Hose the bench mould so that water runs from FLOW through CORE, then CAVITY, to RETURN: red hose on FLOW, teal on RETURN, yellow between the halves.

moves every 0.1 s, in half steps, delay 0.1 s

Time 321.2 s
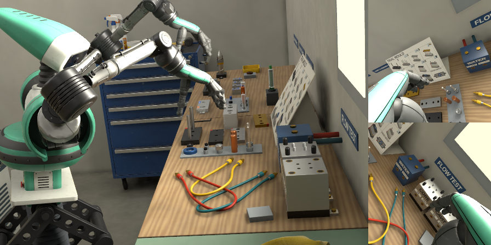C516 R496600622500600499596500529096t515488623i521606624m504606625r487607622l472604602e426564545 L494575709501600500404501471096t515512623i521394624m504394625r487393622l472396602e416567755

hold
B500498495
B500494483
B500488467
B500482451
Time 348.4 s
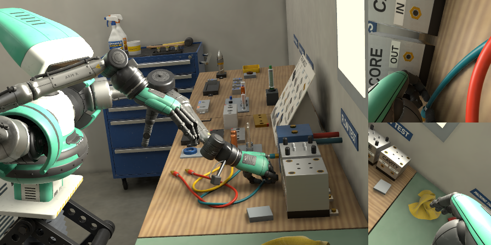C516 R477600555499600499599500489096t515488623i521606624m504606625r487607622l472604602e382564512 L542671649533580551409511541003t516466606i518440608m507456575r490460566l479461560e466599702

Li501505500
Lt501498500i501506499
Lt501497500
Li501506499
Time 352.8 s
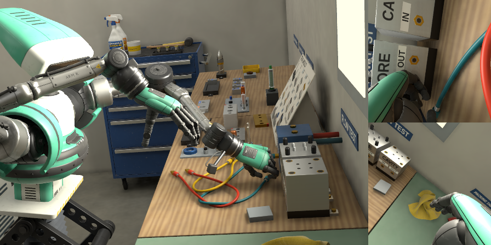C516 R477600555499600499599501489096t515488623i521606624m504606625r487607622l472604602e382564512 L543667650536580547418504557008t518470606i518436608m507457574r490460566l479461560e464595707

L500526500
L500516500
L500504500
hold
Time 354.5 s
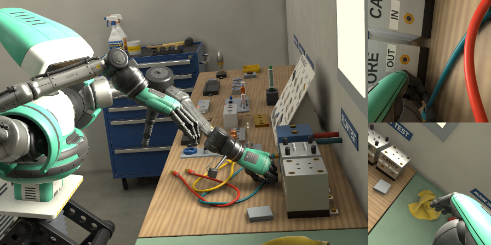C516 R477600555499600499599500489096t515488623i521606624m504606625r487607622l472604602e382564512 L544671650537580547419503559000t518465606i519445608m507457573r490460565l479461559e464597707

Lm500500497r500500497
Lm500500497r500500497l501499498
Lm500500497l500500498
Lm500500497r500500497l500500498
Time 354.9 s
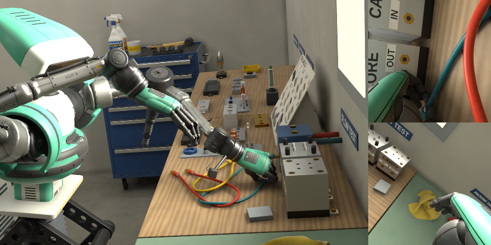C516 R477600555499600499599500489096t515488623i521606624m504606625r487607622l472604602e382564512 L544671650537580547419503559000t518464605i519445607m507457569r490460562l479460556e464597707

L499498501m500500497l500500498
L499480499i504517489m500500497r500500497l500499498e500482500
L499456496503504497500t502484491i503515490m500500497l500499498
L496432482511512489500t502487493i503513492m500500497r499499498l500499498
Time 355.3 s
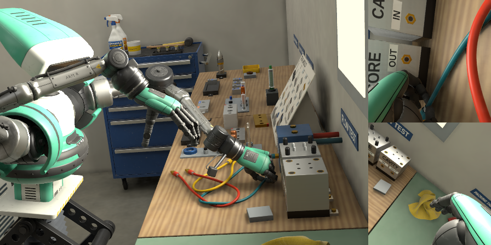C516 R477600555499600499599501489096t515488623i521606624m504606625r487607622l472604602e382564512 L543670650536581547419502559000t518464606i519445607m507456566r491460559l479460553e464596707

L491420467521522482500t501491496i502509495m500499498r499499498l500499498
L485418450526534478500t501490495i502510494e497454489
L483424436526542478500t501492496i502508495m500499499r500499499l500499499
L480442419519550488500t500491496i500509495r500498499
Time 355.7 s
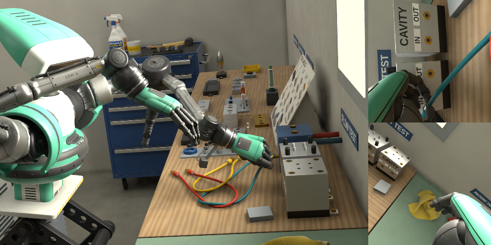C516 R477600555499600499599500489096t515488623i521606624m504606625r487607622l472604602e382564512 L542655644552570549429503570000t518464606i520445608m507456563r490459557l478459551e464588706

L479462406510554502500t500492496
L479480401501554513500t500491496e500476477
L480494399497554520500r500499500e503480466
L482504401495554524500t501488494i502511493e503480458
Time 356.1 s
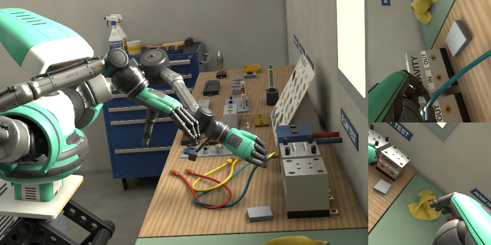C516 R477600555499600499599501489096t515488623i521606624m504606625r487607622l472604602e382564512 L539646625569565532459497591000t518464606i519445608m507455562r490458556l478458551e463582703

L483506402494552525500t502487493i503513492e505490453
L486504413491546522500t502485492i503515491e509510458
L490502426491538520500t501484490i500516489e512532466
L492500446494528514500t502482489i503517488
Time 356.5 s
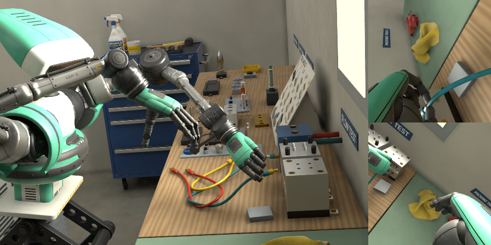C516 R477600555499600500599501489096t515488623i521606624m504606625r487607622l472604602e382564512 L535647604564576506495497600000t518463606i519445608m507455562r490457556l478458551e465580693

L492500463496520510500
L495502480497512506500i503518488
hold
Lt502486492i503514491
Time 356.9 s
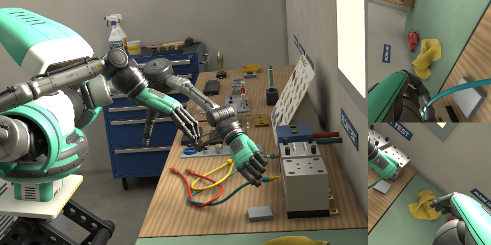C516 R477600555499600499599501489096t515488623i521606624m504606625r487607622l472604602e382564512 L533647595558581494511500599000t518463606i519445608m507455562r490457556l478458551e466588690

Lt501490495i501510494m500499499r500499499
Lt501491495m500499500
Lt501490495i502511494
Lt501491496i502510495
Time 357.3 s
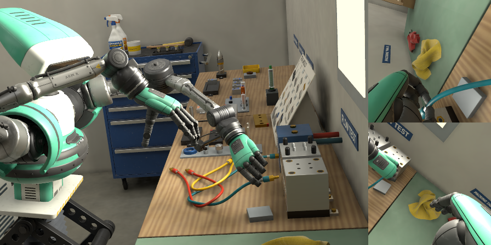C516 R477600555499600499599500489096t515488623i521606624m504606625r487607622l472604602e382564512 L533647595558581494511500599000t517464606i519445608m507454562r490456555l478458551e466588690

Li501509495
hold
Lt502490495i502510494r499501500
hold
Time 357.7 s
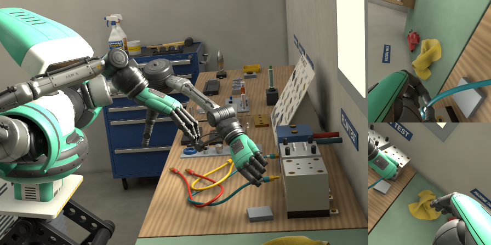C516 R477600555499600499599500489096t515488623i521606624m504606625r487607622l472604602e382564512 L533647595558581494511500599000t517464606i518445608m507454562r490456555l478458551e466588690

Lm500501500
hold
hold
Lt502488494i502512493
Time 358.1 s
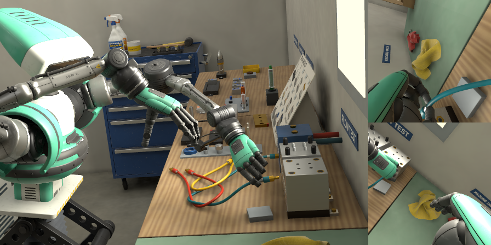C516 R477600555499600499599501489096t515488623i521606624m504606625r487607622l472604602e382564512 L533648595558581494511500599000t517464606i519445608m507455562r489457555l478458551e466588690

Lt502491496i502509495
Lt501491496
hold
Lt501490495i500510494
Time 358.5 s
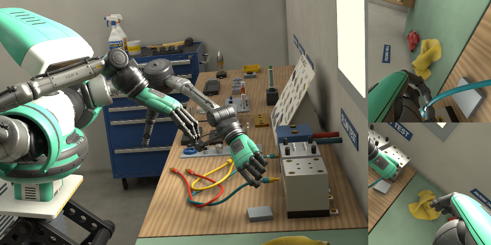C516 R477600555499600499599501489096t515488623i521606624m504606625r487607622l472604602e382564512 L533647595558581494511500599000t518464606i521445609m507455562r489457555l478458551e466588690

Lt501491496
Li500509494
Lt501489494i501511493
Lt502490495i502510494
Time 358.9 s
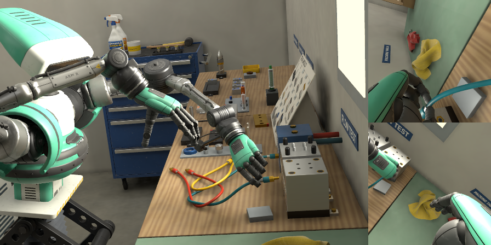C516 R477600555499600499599500489096t515488623i521606624m504606625r487607622l472604602e382564512 L533647595558581494511500599000t517464606i519445609m507455562r489457555l478458551e466588690

Li501510494
Lt500491496i497509495
Lt500493497i497507496m500500501
Lt501492496i501508495r500500501l500500501
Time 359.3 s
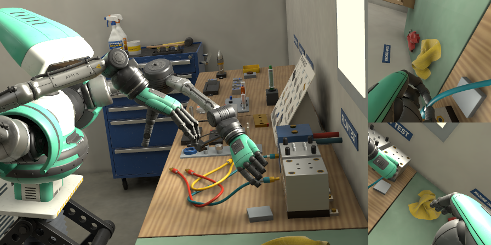C516 R477600555499600499599501489096t515488623i521606624m504606625r487607622l472604602e382564512 L533648595558581494511500599000t517464607i518444609m507455562r489457555l478458551e466588690

Lt502491495i502510494
hold
hold
hold
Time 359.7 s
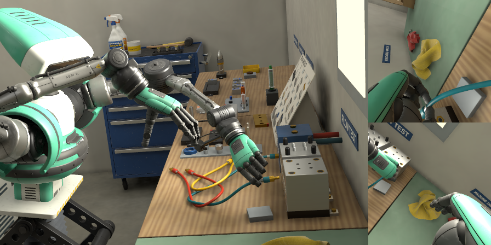C516 R477600555499600499599501489096t515488623i521606624m504606625r487607622l472604602e382564512 L533647595558581494511500599000t517464606i518444609m507455563r489457556l478458552e466588690

Lr500500499l501500499
hold
Lm500500499
hold
Lt502490495
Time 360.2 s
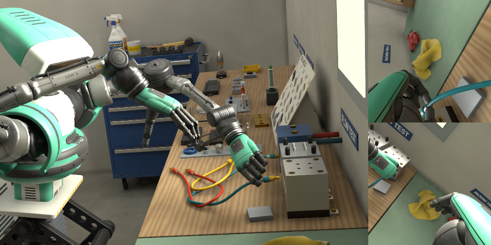C516 R477600555499600499599501489096t515488623i521606624m504606625r487607622l472604602e382564512 L533647595558581494511500599000t517464606i518445609m507455563r490457556l478458551e466588690

hold
hold
hold
hold
Lt502491495
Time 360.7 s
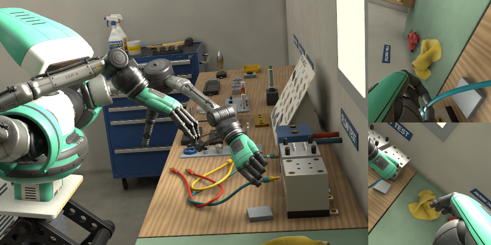C516 R477600555499600499599501489096t515488623i521606624m504606625r487607622l472604602e382564512 L533647595558581494511500599000t517464606i518444609m507455562r490457556l478458551e466588690

Lt502490495i503511493
Lt502491495i502510494
hold
Lt502490495i503511493
hold
Li502510494
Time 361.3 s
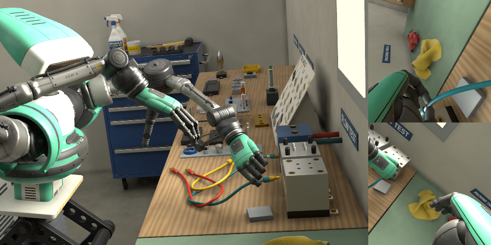C516 R477600555499600499599500489096t515488623i521606624m504606625r487607622l472604602e382564512 L533647595558581494511500599000t517464606i518445609m507455562r490457556l478458551e466588690

hold
hold
hold
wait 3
L501522501501496504500
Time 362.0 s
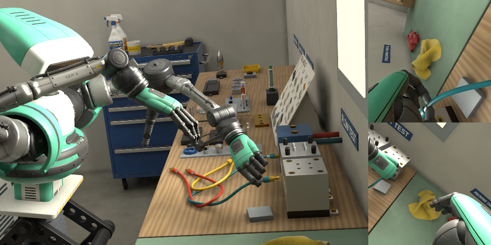C516 R477600555499600499599501489096t515488623i521606624m504606625r487607622l472604602e382564512 L533648595558581494511500599000t517464606i518445609m507455562r490457556l478458551e466588690

L503544503503494509500
L504556501501494510500
L506550500500494508500
L510536499501494507500
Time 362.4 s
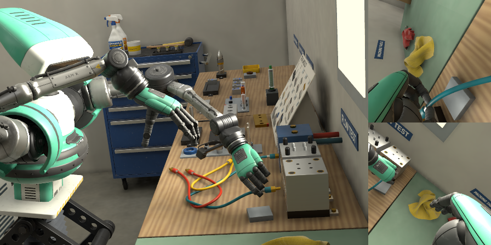C516 R477600555499600499599501489096t515488623i521606624m504606625r487607622l472604602e382564512 L534656595554584497507500600000t517464606i518445609m507455562r490457556l478458551e467592688

L513520499e500514483
L508508500e502506490
Le500500497
Li502511493
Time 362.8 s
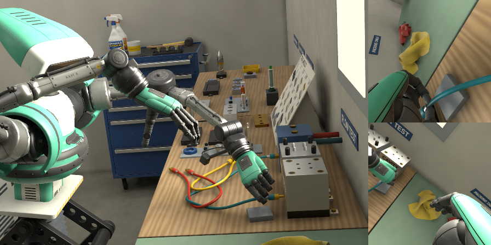C516 R477600555499600499599501489096t515488623i521606624m504606625r487607622l472604602e382564512 L536661595552586498505499600000t517464606i519445609m507455562r490457556l478458551e467596685

Li502510494
L500500500499500501500
hold
hold
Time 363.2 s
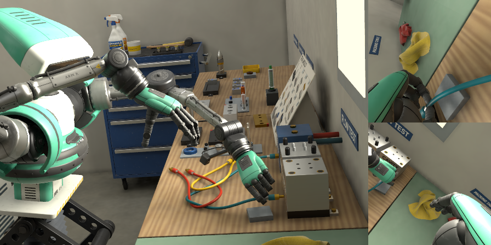C516 R477600555499600499599501489096t515488623i521606624m504606625r487607622l472604602e382563512 L536660595551586498505500600000t517464606i519445609m507455562r490457556l478458551e467596685

L501498501
L506498500500500497500i503511493
Li502510494
hold
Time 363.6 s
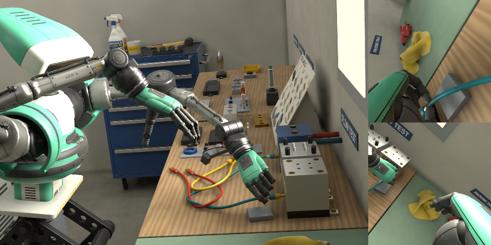C516 R477600555499600499599501489096t515488623i521606624m504606625r487607622l472604602e382563512 L537660595552585498505500600000t517463606i519445609m507455562r490457556l478458551e467597685

L503500500
L506502497i503511493
L507502496i502510494
L511502497
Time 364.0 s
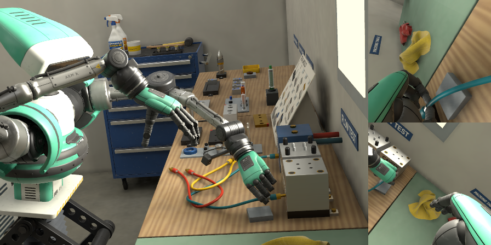C516 R477600555499600499599500489096t515488623i521606624m504606625r487607622l472604602e382563512 L537661595552585498505500600000t517464606i518445609m507455562r490457556l478458551e467597684

L517500500500498500500t502489494i503511493
L523498503t502487493i503513492
L528494503t502485492i503514491
L534494506t502483491i504516490
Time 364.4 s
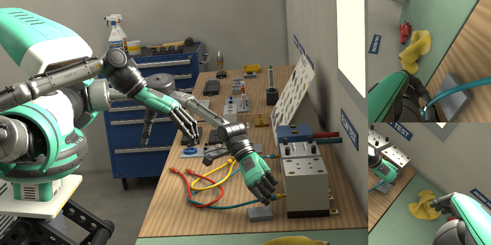C516 R476600555500600499599500489096t515488623i521606624m504606625r487607622l472604602e382563512 L538661594552586498505499600000t518464605i519445608m507455562r490457556l478458551e467599683

L538494508t502482490i504517489
L539494512t501481490i504518489
L538494510
L542494515
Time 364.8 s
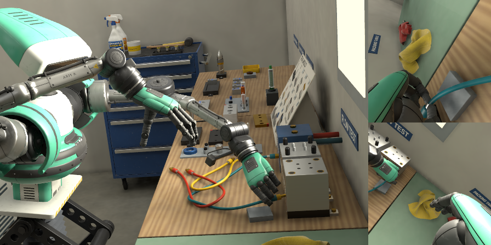C516 R476600555500600499599500489096t515488623i521606624m504606625r487607622l472604602e382563512 L539661593551586498506499600000t522463605i519445607m507455562r490457556l478458551e467601681

L548492518
L551492521
L551490523
L546488525
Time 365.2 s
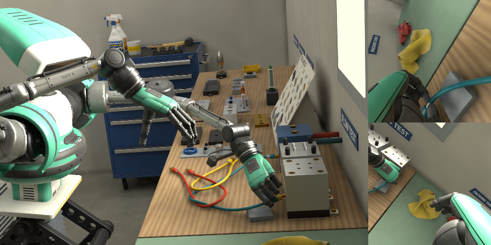C516 R476599555500600500599500489096t515488623i521606624m504606625r487607622l472604602e382563512 L540662592551586497507499600000t523462604i519444607m507455562r490457556l478458551e467603679

L538484522
L507504504499500501500 B500500500
hold
hold
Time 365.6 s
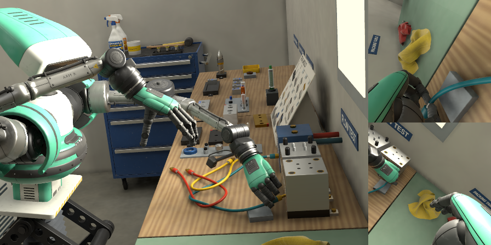C516 R476599555500600499599500489096t515488623i521606624m504606625r487607622l472604602e382563512 L540663592551586497507499600000t523462605i519444608m507455562r490457556l478458551e467602679

hold
hold
L508494506i504519487
L506496506
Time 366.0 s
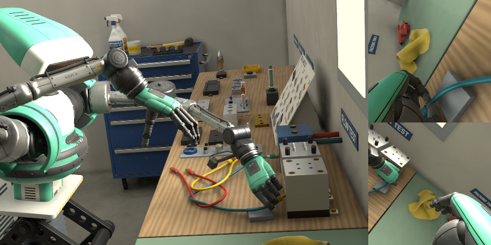C516 R477600555500600500599500489096t515488623i521606624m504606625r487607622l472604602e382563512 L540664592550586497507499600000t523462606i518444609m507455562r490457556l478458551e467603679

L504498504
L503498503
L501498501
L501498501
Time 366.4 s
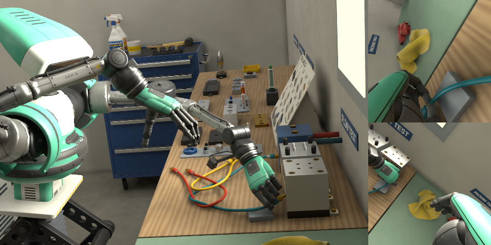C516 R477600555499600499599501489096t515488623i521606624m504606625r487607622l472604602e382563512 L540664592550586497507500600000t523462606i519444609m507455562r490457556l478458551e467603679

hold
L498490510
L497480517
L497482517
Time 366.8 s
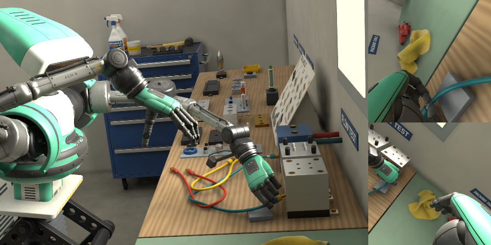C516 R477600555499600499599500489096t515488623i521606624m504606625r487607622l472604602e382563512 L539662593550586497507500600000t523462606i519444609m507455562r490457556l478458551e467603680

hold
hold
Lt497485491i503516490r500499500
Lt496490494i502513493m500499499r500499499
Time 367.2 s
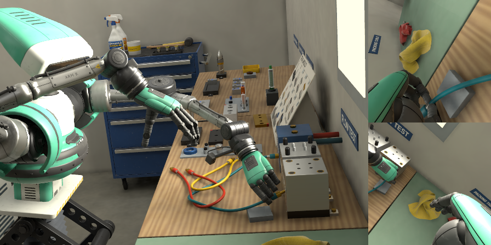C516 R477600555499600499599501489096t515488623i521606624m504606625r487607622l472604602e382563512 L539661594551586497507500600000t522462606i519444609m507455562r490457556l478458551e467601683

Lt496492495i502512494m500499500
L501498507t497490494i502513493
L496496504t497492495i500511493
L483488503500502497500t498490494i500512492
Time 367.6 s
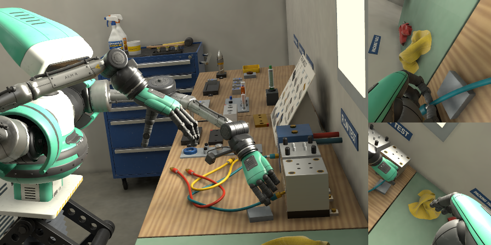C516 R477600555499600499599500489096t515488623i521606624m504606625r487607622l472604602e382563512 L539661594551586497506500600000t520463607i519444609m507454562r490457555l478458551e467601682

L472476502500502494500t499491495i502511494e501462527
L476452504499504490500m500501500e500450528
L484440504500504489500
L493444504499504490500r500500501
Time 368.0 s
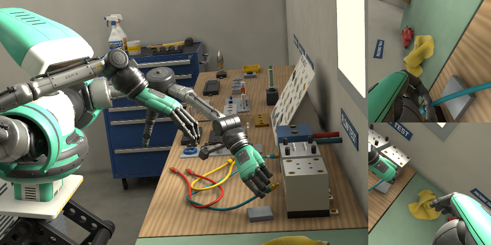C516 R477600555499600500599501489096t515488623i521606624m504606625r487607622l472604602e382564512 L535654595555583496509500600000t518464607i518444609m507455562r490457555l478458550e467594687

L494462503499504493500
L499478501
hold
hold
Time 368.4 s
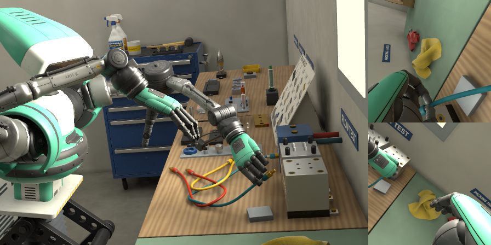C516 R477600555499600499599501489096t515488623i521606624m504606625r487607622l472604602e382563512 L534647595558581494511500599000t518464607i518444609m507455562r490457556l478458551e466589690

hold
L501506518500500486500
L501514538499498473500
L501522555496500470500
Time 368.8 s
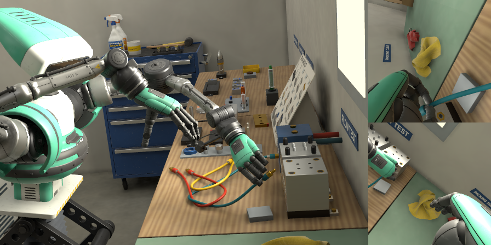C516 R477600555499600500599501489096t515488623i521606624m504606625r487607622l472604602e382563512 L535648597563577494510499599000t518464607i518444609m507455562r490457556l478458551e466588691

L496530559496502473500t501488493i503512492e493530568
L499534559498502477500t500489494i502511493r500500499e490576582
L503538550500500494500e492554552
L507538535501500513500t500490495i502510494e497496508
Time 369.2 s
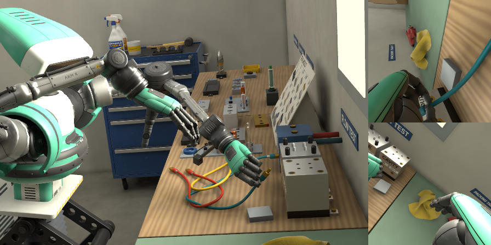C516 R477600555499600500599501489096t515488623i521606624m504606625r487607622l472604602e382564512 L535654609575565492511500599000t518464607i518444609m507455562r490457556l478458551e465593705

L505540526502500523500e503466480
L505536523504498524500e503482483
L505532520502498525500e503518494
L503526514501500521500e503534500
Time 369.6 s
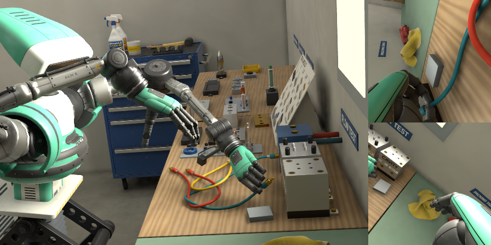C516 R477600555499600500599500489096t515488623i521606624m504606625r487607622l472604602e382563512 L536662615565576494510499600000t518464607i518444609m507455562r490457555l478458550e465591704

L500512508500502511500
hold
hold
hold
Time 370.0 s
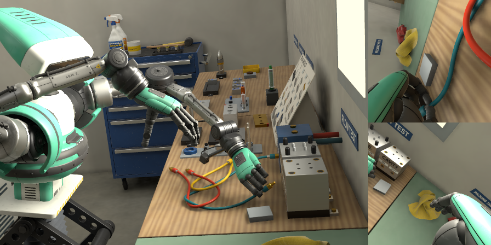C516 R477600555499600499599501489096t515488623i521606624m504606625r487607622l472604602e382563512 L536665616559581494511500599000t518464607i518444609m507455562r490457555l478458550e465596705

hold
L500510500
L500522500
L500528500
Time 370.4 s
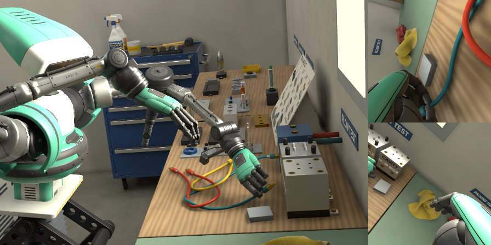C516 R477600555499600499599501489096t515488623i521606624m504606625r487607622l472604602e382563512 L536666616559581494511500599000t518464607i518444609m507455562r490457555l478458550e465596705

L500524500t500491495
Lt500494496i501506495m500501503r500501502l500501501
L499504499500500500500t500501499i500498497m500502507r500502506l501502505
Lt499505500i499493498m500501507r500501507l501502508
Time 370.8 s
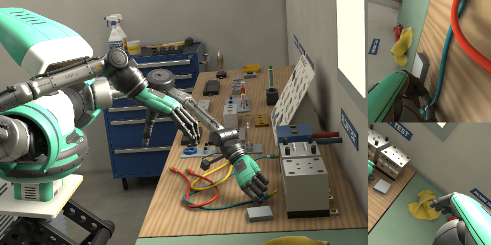C516 R477600555499600499599501489096t515488623i521606624m504606625r487607622l472604602e382563512 L536670616559581494511500599000t518464606i518444609m507456564r490457556l478459551e465599704

Lt499506501i499493499m499500506r500502508l501502507
Lt500505501i499493501
Lt500502500i499497501m500500502r500501503l500500502
Lm500500502l500500501
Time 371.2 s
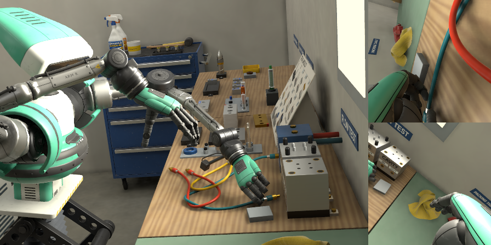C516 R477600555499600499599501489096t515488623i521606624m504606625r487607622l472604602e382563512 L536670616559581494511500599008t517470607i518436608m506456571r490460565l479461559e465599704

L499496501i500501500m500500502r500500501
L499480501499502501500m500500502
L499462501497504503500m500500502
L496458501491512503500
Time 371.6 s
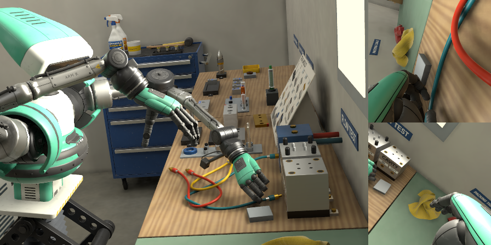C516 R477600555499600499599501489096t515488623i521606624m504606625r487607622l472604602e382563512 L536668616558581493512501599008t517470606i518436608m506457573r490460566l479461560e465599705

L493464504489518503500
L491474506486522503500
L493476504486520503500
L494484503489516503500
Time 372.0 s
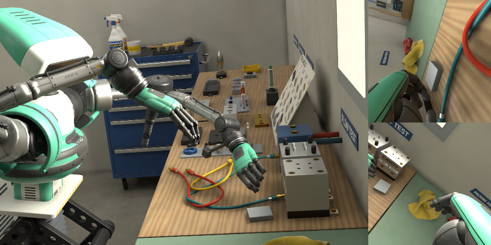C516 R477600555499600499599501489096t515488623i521606624m504606625r487607622l472604602e382563512 L534661616555581479524509597008t517470606i518436608m506457574r490460566l479461560e463604710

L496488501491512503500
L497494500
L499496501
hold
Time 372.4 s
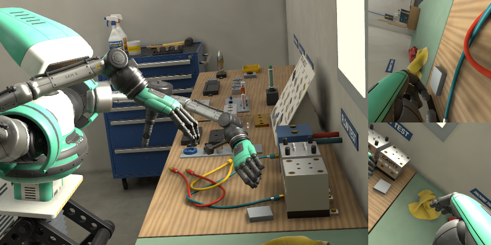C516 R477600555499600499599501489096t515488623i521606624m504606625r487607622l472604602e382563512 L533659616552580471530514594008t517470606i518436608m506457574r490460566l479461560e462609712

hold
L506500497500488500500
L511500495501476499500e506466497
L516498493501466499500e510444490
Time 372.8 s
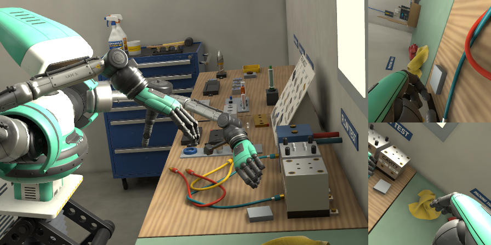C516 R477600555499600499599501489096t515488623i521606624m504606625r487607622l472604602e382563512 L534659616554580474525514596008t517470606i518436608m506457574r490460566l479461560e462609712

L516498493501462499500e512420478
L516498493499462499500e511398459
L514496495499470499500e507394444
L507500496499480501500e505440459
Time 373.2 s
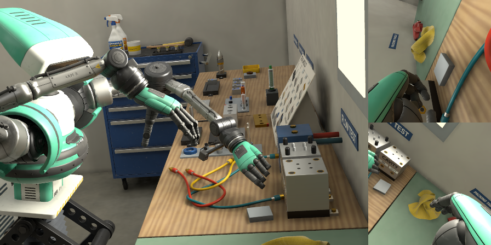C516 R477600555499600499599500489096t515488623i521606624m504606625r487607622l472604602e382563512 L538659615559580489500514599008t517470606i518436608m506457574r490460566l479461560e464593707

L507500499501480501500
L508504500500478500500
L516498502499476499500
L514498500500476500500
